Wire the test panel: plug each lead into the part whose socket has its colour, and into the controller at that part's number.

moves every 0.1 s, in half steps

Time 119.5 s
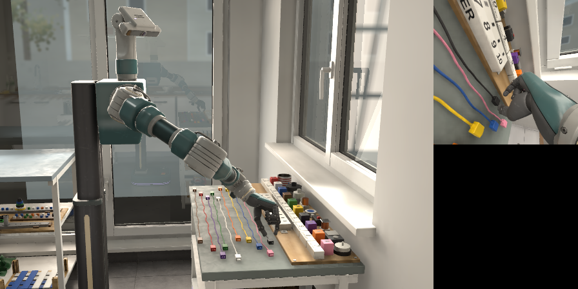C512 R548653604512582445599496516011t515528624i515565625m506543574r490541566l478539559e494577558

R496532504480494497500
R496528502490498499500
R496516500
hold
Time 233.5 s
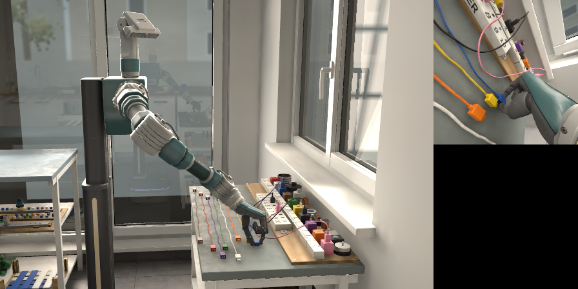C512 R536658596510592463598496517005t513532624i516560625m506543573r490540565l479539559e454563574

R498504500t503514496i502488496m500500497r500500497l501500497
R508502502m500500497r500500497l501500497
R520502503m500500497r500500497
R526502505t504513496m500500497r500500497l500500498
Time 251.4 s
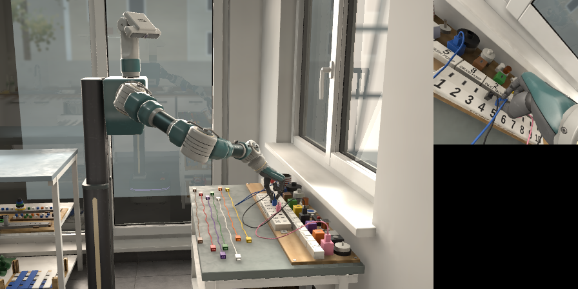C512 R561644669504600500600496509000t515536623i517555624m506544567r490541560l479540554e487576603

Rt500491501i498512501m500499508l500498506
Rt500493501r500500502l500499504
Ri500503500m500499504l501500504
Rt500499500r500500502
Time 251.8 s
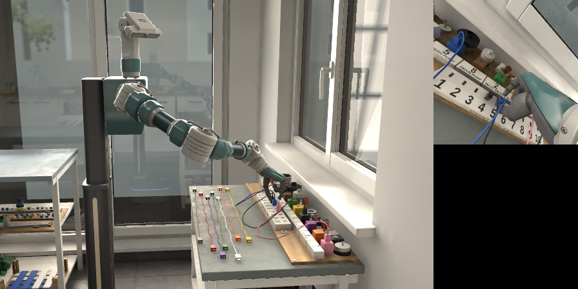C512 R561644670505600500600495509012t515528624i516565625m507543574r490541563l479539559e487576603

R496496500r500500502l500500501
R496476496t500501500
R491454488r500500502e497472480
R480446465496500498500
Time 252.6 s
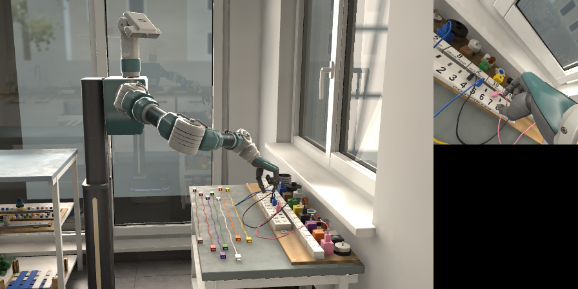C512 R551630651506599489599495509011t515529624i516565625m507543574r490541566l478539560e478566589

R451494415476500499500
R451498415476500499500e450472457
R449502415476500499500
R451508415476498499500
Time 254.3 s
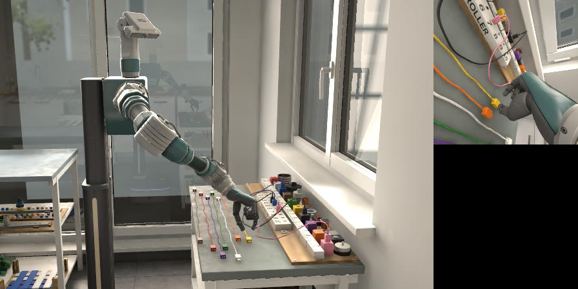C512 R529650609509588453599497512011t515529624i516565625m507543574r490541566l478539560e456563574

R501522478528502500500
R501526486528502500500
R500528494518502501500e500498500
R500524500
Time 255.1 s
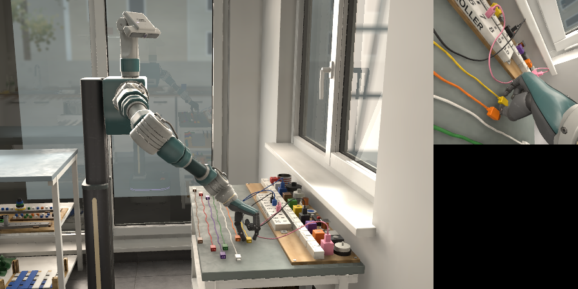C512 R530658605507596472599495509010t514529624i515565625m507543574r490541566l478539560e454562573

hold
Rt502505500i501496500
Ri501496500
Rt502502500i500498500
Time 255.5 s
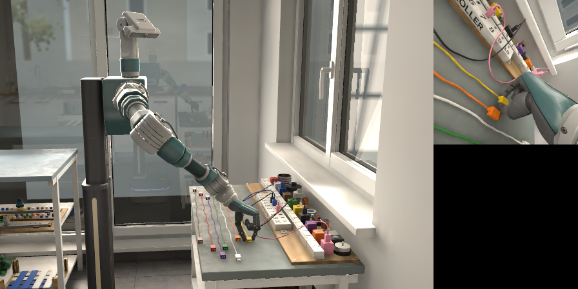C512 R530658605507596472599495509006t513531624i516561625m507543574r490541566l478539560e454562573

Rt502504499i500496499m500500499l500500499
Rt503509497i501492497m500500497r500500497l501500497
Rt503513496i502488496
Ri502489496m500500497l501501497
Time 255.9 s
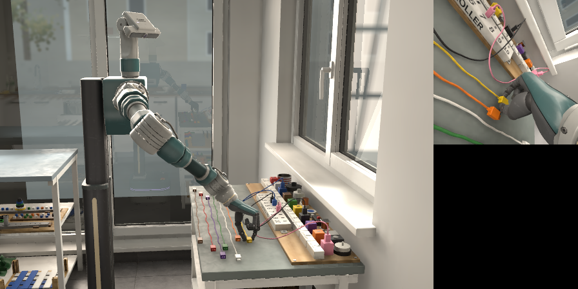C512 R530658605507596472599495509004t513532624i516559625m507543572r491541563l479539557e454562573

Rm500500497r499500497l501500497
R502502500m500500497l500500498
R506502502m500500497r500500497l500500498
R510504501m500500497r500501497l500500498
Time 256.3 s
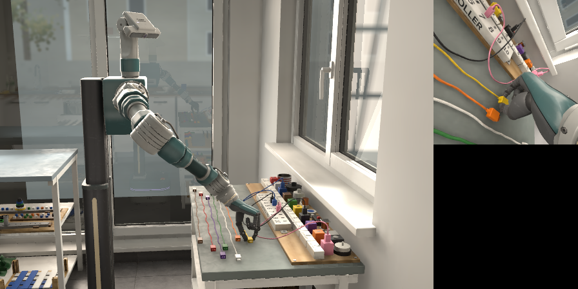C512 R531658605507596472599495509004t513532624i516559625m507543568r490541561l479539555e454562574

R508504502t502507498i501495498m500500499r500500499l500500499
Rt501500500i500501500m500500502r500500502l500500501
Rt501499500m500500502r500500502
Rt501498500i500501500
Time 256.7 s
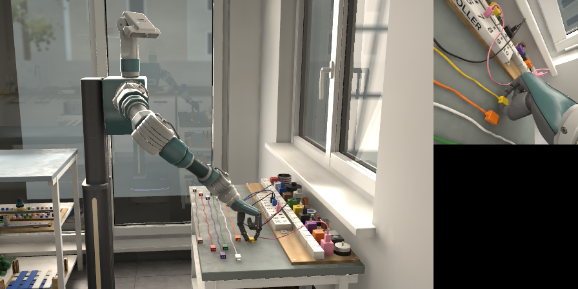C512 R532658605507596472599495509006t512531624i516561625m507543569r490541561l478539555e455562574

Rt501498500i500502500
hold
R496502504492500498500t501498500
R496504506478500497500
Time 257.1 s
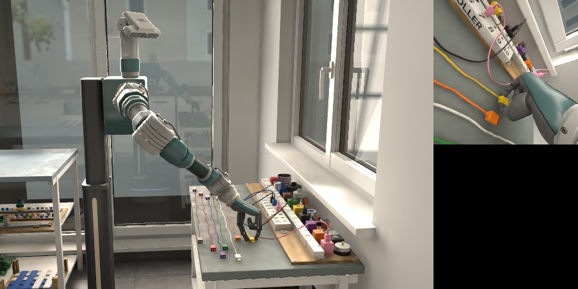C512 R532658605508595468599495509008t513530623i516562625m507544569r490541561l478539555e455563574

R497504510468500498500t501498501
R495504510466500498500t501498501
R495504510466500498500
R495506510464500496500t502498501
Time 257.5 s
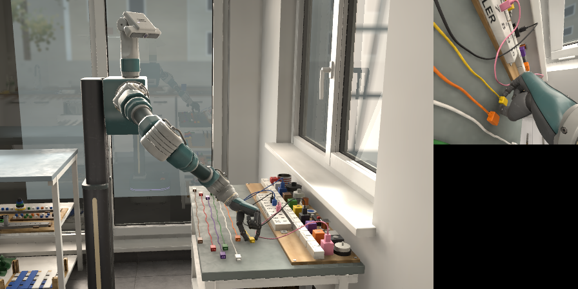C512 R532658606509586449599496510009t513529624i516562625m507544569r490541561l478539555e460568578

R495506510464500496500
R494506508466500498500e534526528
R496506506472500500500i499500500
R496504504t502499500
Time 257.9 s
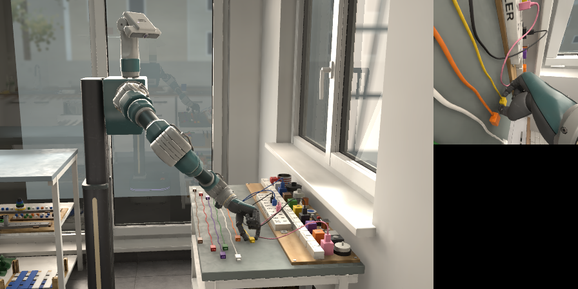C512 R532659607510570430599497511010t513528624i516562625m507544569r490541561l478539555e467573583

hold
hold
Rt503503500i500499500m499500505r500499505l500500505
Rt502505500i500497500
hold
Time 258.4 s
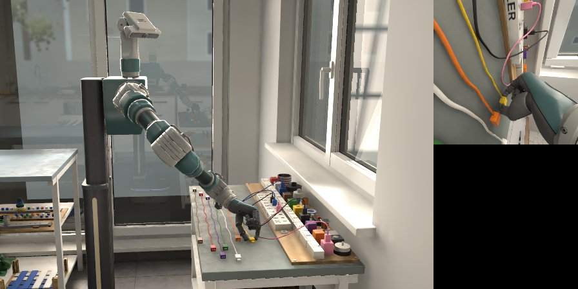C512 R532659607510570430599497511008t513530624i515563625m506543573r490540565l478539559e467574584

Rt502505500i501496500
Rt502505500i501495500m500500501
Rt502503499i501497499
Rt502507497i501493497m500500498r500501498l501500498
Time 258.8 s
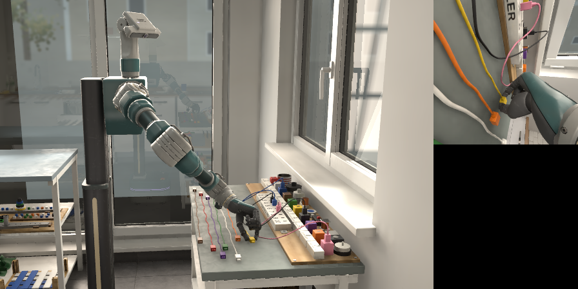C512 R532659607510570430599497511005t514532625i516561626m506543574r490540566l478539560e467574584

Rt503512496i502488496m500500497r500500497
Ri502488496m500500497r500500497l501500497
Rt502511497m500500497r500500497
Rt502511497m500500497r500500497l501500498
Rm500500497r500500497l500500498
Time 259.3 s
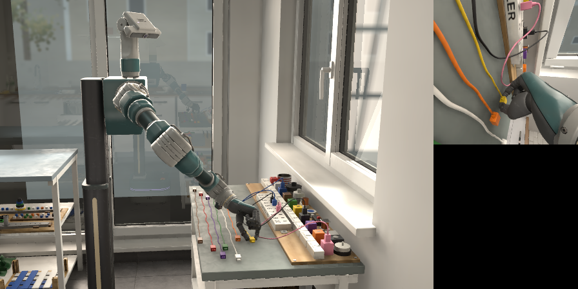C512 R532659607510570430599497511004t514533624i516561625m506544570r490540562l479540556e467574584

Rm500500497r500500497l500500498
R496496502t502514496i502486495m500500497l500500498
R496478502t503519494i504481493m500500497r500501497l500501498
R498452502502500500500t502516495i503483494m500500497l500501498
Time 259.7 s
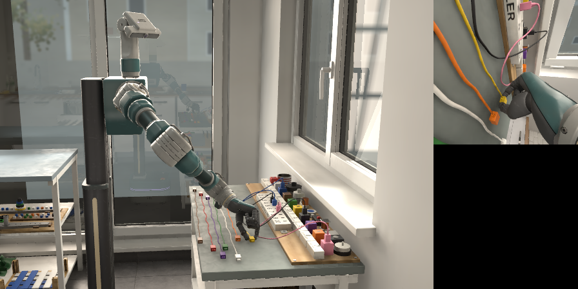C512 R532659607510570430599497511003t514534624i516560625m506544567r491540559l479540554e467573583

R500434502512500499500t502509497i501489496m500500497l500501498
R504430502524500501500t502507498i499492497m500501498r499501499l500501498
R508434502532502502500m500501498
R510440503536502504500r499501499l500501499
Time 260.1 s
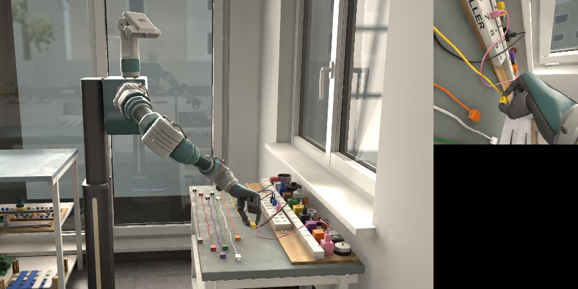C512 R533644607510580441599496510005t515533624i516560625m506545563r490541557l478541551e460564577

R514448507536500504500r500501499
R519452509534500504500
R523458513536500502500
R527464515536502502500
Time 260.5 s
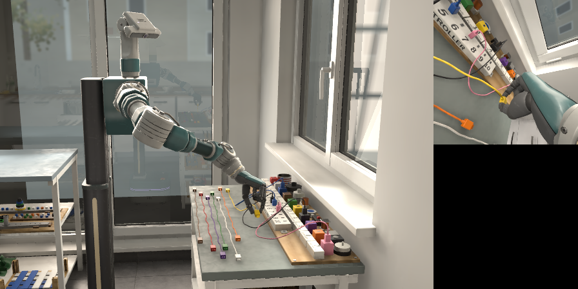C512 R537634610507593465600496509005t515533624i516560625m506545562r490542556l478542551e454557573

R529470516536502502500
R531478520536500504500
R533482520534500502500
R535486520534500502500
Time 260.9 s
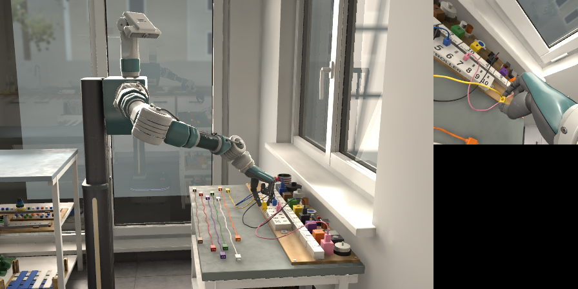C512 R543630614505599487600496507005t515533624i516560625m506545562r490542556l478542551e454555573

R535490522536500502500t500509498r500501500
R535494522536502502500e521502509
R537500524536502504500e525502511
R539504526536500504500
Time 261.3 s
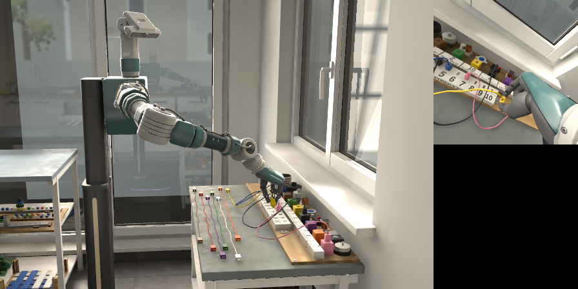C512 R552629619503599514600496505005t514533624i516560625m506545562r490543556l478542551e458556574

R539510526534500502500
R539518526534502502500
R537536526528502500500
R533550524520502501500
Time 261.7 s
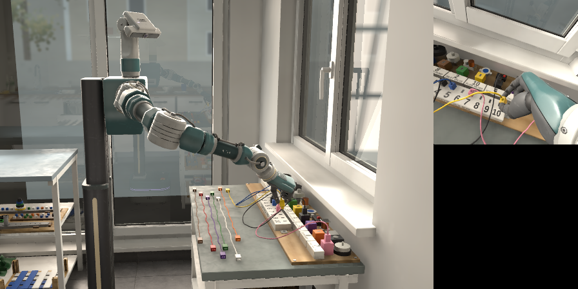C512 R562633626502592540600497503005t514533624i516560625m506545562r490543556l478542551e465561579

R519554517t501510497i501491497
R507546510504500500500t501509497i501492498
R496526504
hold
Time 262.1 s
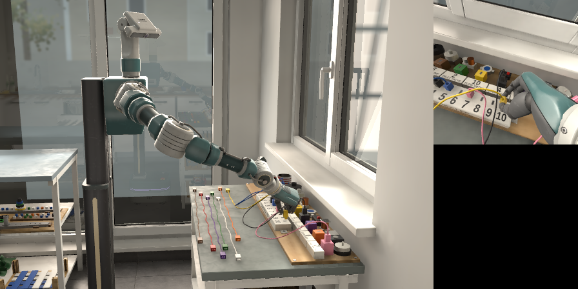C512 R565643628501589545600497503004t514534624i515561625m506545562r490543556l478542551e469567583

R496498502t501508498
hold
Ri501490497
R498502502508500500500
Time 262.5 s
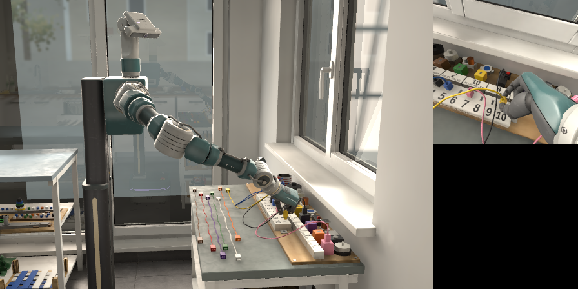C512 R565643628502590545600497503005t514533624i515561625m506545562r490543556l478542551e469567583

R498506498516500499500
R496510496516500501500
R496508498510500499500
R496504502506500500500
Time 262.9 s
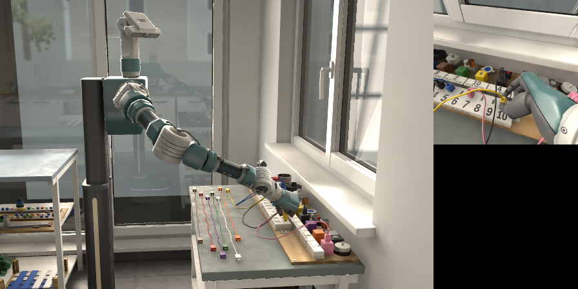C512 R565645627502585553600497503005t514533624i516560625m506545562r490543556l478542551e467572583

R498504502t502511497i502490497
Rt501513496i502488496
Rt501515495i502486495
Rt501517494i502484494
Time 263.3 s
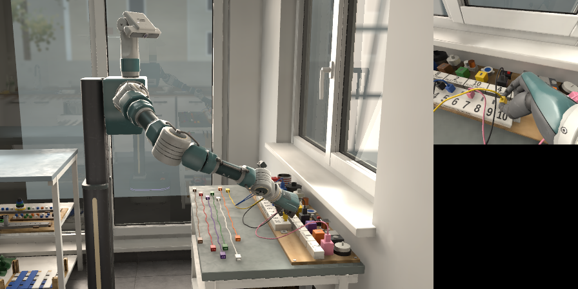C512 R565645627502584554600497502004t514533624i516560625m506545562r490543556l478542551e467573584

Rt502519493i503482493
R496502502496500500500t502524490i504477490
R498502502484500499500t503526490i505475489
R498502500472500498500t503525489i503475488e520460497
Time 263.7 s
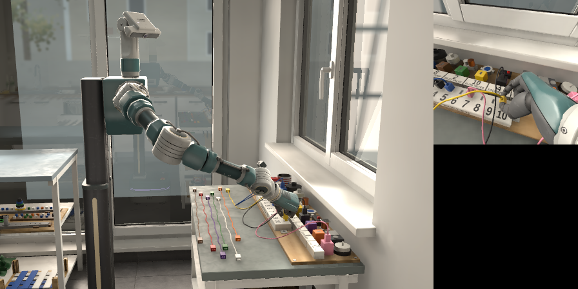C512 R565645627502586551600496502002t513535623i520560625m506545562r490543556l478542551e468572583

R496502500466500498500i501474488
R494504498464500498500i504475488
R494506498464500498500
R494506498464500498500
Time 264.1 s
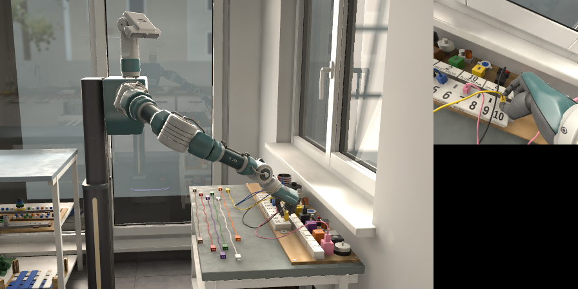C512 R565645627503595532600495504003t514535623i517560625m506545562r490543556l478542551e472563584

R494506496464500498500
R498498500468500496500t505522492i503478490
R498498504480500497500t505514496i502485495
R498498508492500498500t505510497i500489496
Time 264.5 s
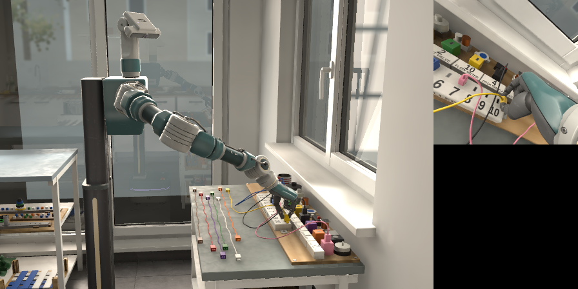C512 R565646625505600508600495505003t512534623i518560625m506545562r490543556l478542551e473563584

R496498506
R496498504
hold
hold
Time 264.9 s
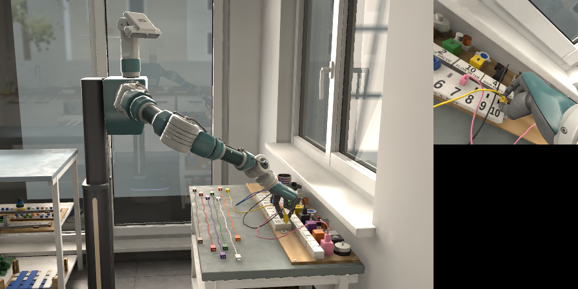C512 R565646626505600507600495505004t515533624i516560625m506545562r490543556l478542551e473563585

hold
hold
hold
R496500504
hold
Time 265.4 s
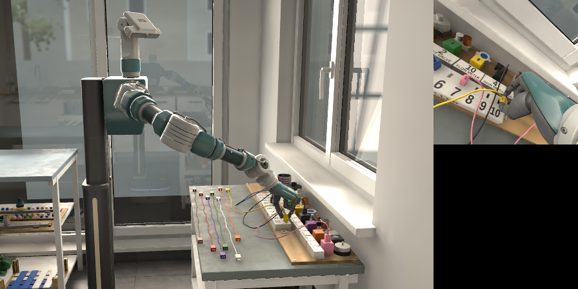C512 R565646626505600507600495505004t515533624i516560625m506545562r490543556l478542551e473564585

Rt501511497
hold
R498496502502500500500i502490497
R498490500512500501500t500509498i501492498
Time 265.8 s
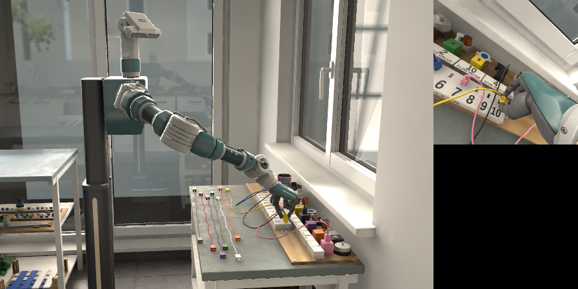C512 R564646627505600508600495505005t514533624i516560625m506545562r490543556l478542551e473564585

R496484500524500503500t501508498i501493498
R496484500532498502500t501507498i501493498
R498488502536498502500t501506498i501493498m500500501
R500494504536498502500i501494498l500500501
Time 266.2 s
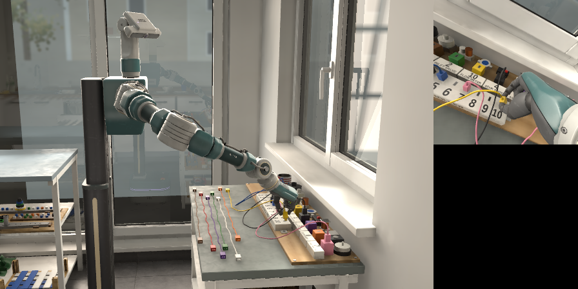C512 R564643627503597526600495505005t514533624i516561625m506545562r490543556l478542551e471562583

R498500508532498502500t501505499m500500502r500500501
R496500508520500501500l501499501
Ri501495499r500499501l501499501
Rm500500501
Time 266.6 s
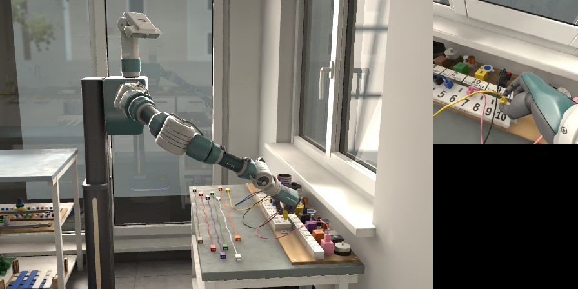C512 R565643628502590543600495505005t514532624i516560625m506545564r490543557l478541552e470565583

hold
Rt501507498i501493498r500500501l500500501
R498502502508500504500t501509498i501491497r500501500l500501500
R498504500516500505500i501490497m500500499r500501499
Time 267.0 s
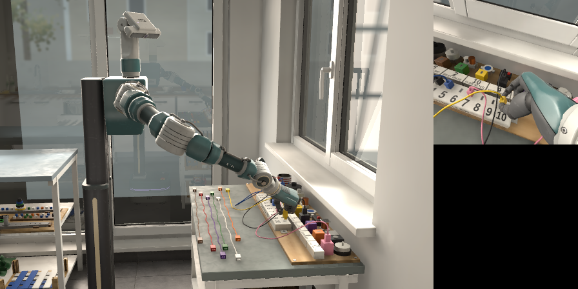C512 R565644628502589545600496505005t514533624i516561625m506545565r490542558l478541553e470566583

R498508500518500505500t501510497l500500499
R498508500514500503500r499500498l500500499
Rm500500499
R496502502t501510497i501489496
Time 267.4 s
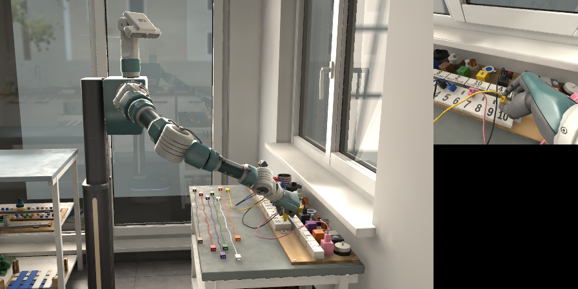C512 R565645628499584554600498504004t514533624i516560625m506545564r490543556l478542551e469571584

Rt502513496i502487495
Rt501510497i501489496
Rt501509497i501491497
hold
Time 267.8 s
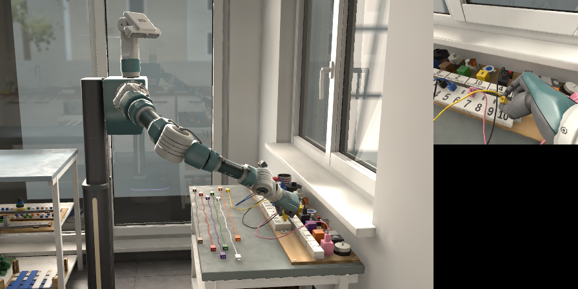C512 R564645628499584554600498504004t514533624i516560625m506545563r489543556l478542551e469571584

Rt501514496i502488496
R498500502t501512497i502489497
R498502502t501510497i502491497
Rt501512496i502488496
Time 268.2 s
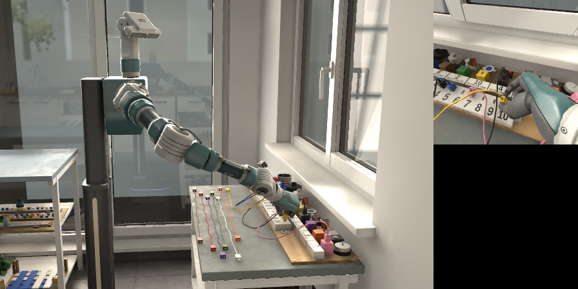C512 R565645628499584554600498504004t514533624i516560625m506545563r489543556l478542551e469571584

Rt501514495i502486495
Rt501517494i502484494
Rt502519494i503482493
Rt502521493i503480492
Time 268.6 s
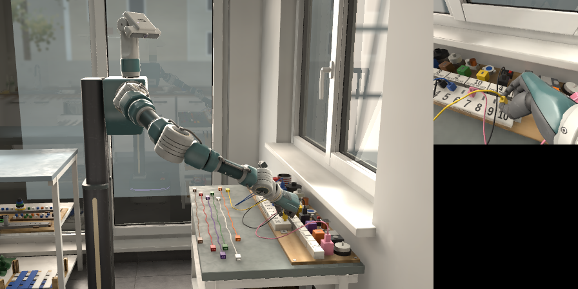C512 R565646628499584554600498504004t514533624i516560625m506545563r489543556l478542551e469571584

R498502502t503522492i503479491
Rt503521492
R498504502
hold
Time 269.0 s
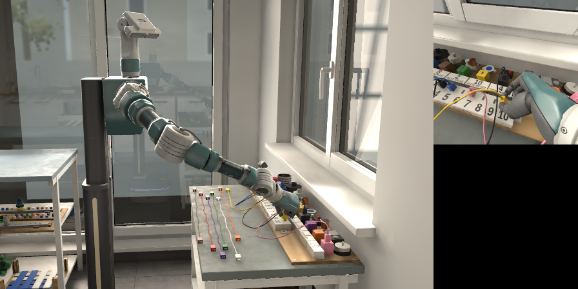C512 R565646628499584554600498504003t515534624i516559625m506545563r489543556l478542551e469572584

hold
hold
R498502498486500499500t501524490i504477490
R498502494472500498500t502526489i505475489
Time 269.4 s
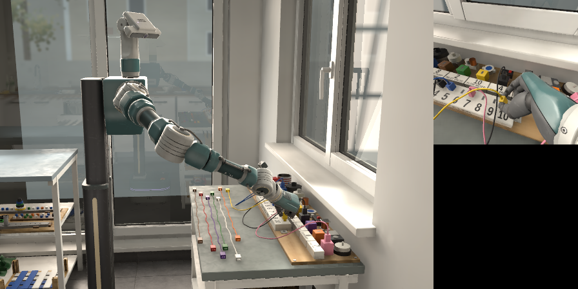C512 R565646628499585553600498504003t515533624i516559625m506545563r489543556l478542551e470570584

R496502496466500498500t501527489
R496504498464500498500
R496504500464500498500i505474488
R496502500466500496500
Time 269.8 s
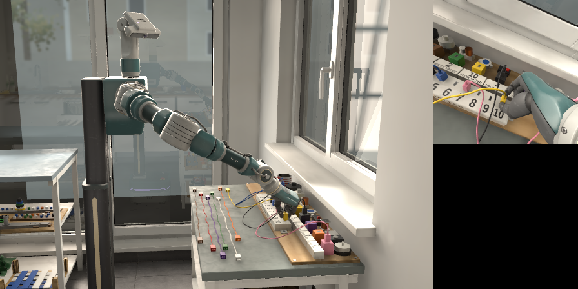C512 R565646627501596529600497505003t515534624i516560625m506545563r489543556l478542551e474561584

R496502500466500496500
R496502500466500498500
R496502504478500497500
R496500506
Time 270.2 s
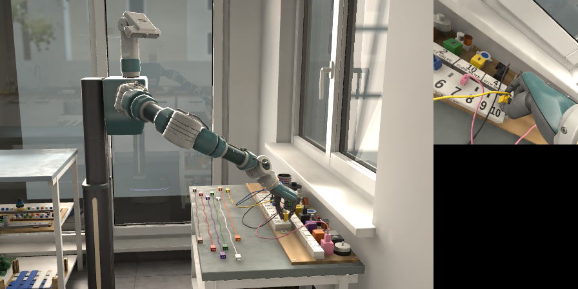C512 R565647626503600508600497506003t512534624i516560625m506545563r489543556l478542551e475561585

hold
hold
Rt506526489
hold
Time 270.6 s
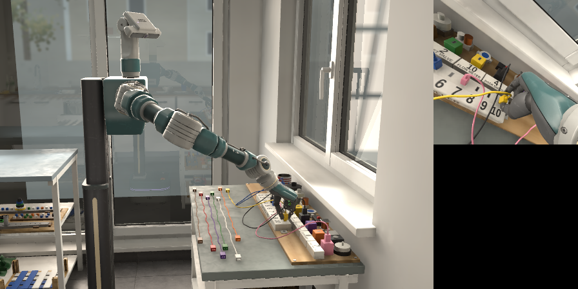C512 R565647627503600508600496506003t511534624i516560625m506545563r489543556l478542551e475561585

hold
hold
R498502504500508500500t507525490i504476489
R498504506500516500500t506522492i503478491
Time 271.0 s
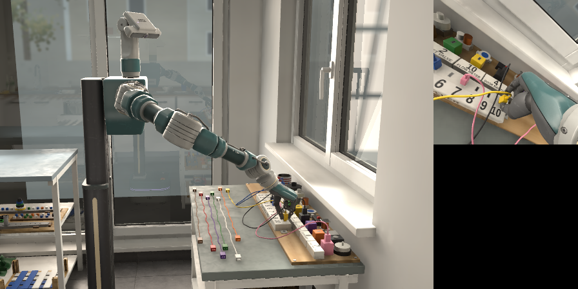C512 R565647626503600508600496504003t512534624i516560625m506545563r489543556l478542551e475561586

R496504504498516500500t506521492i503479492
R498506502498510500500t505520493i504481493
R496506502500500500500t504519493i503481493
R496506502500492500500
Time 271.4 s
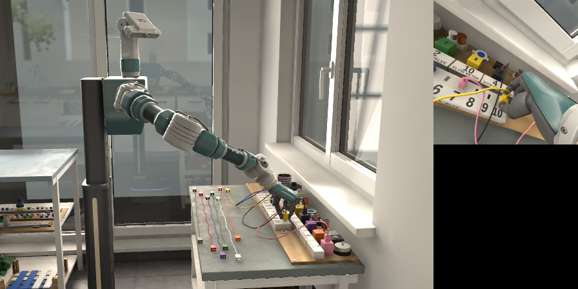C512 R564647627504600507600496497003t515534624i517560625m506545563r489543556l478542551e475563586

R496508502500500498500t503518494i502481493
R498508502500512498500t502517494i503482493e506504506
R496508502500508500500e504500504
R496510502500496502500t503517494
